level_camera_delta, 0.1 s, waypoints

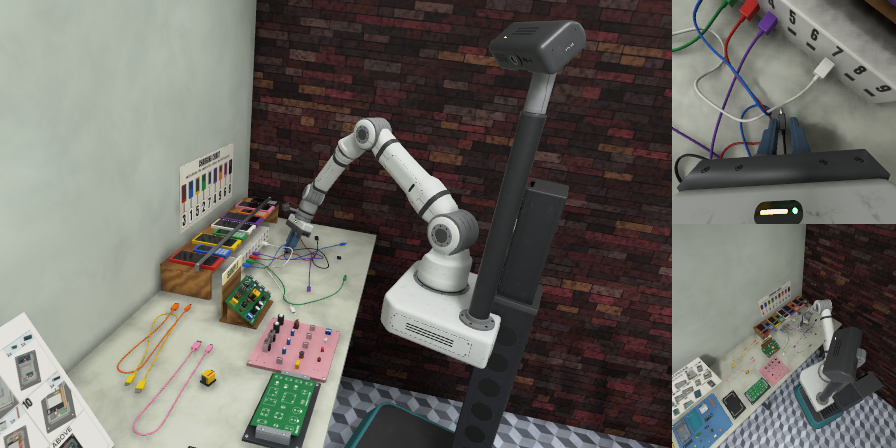R -96 731 1540, -33 92 -22, -56 0 83, 17. Base. Camera 1549, 4 37 93, 99 -12 0

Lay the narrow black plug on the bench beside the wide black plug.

R500499500500500500483 B500500500
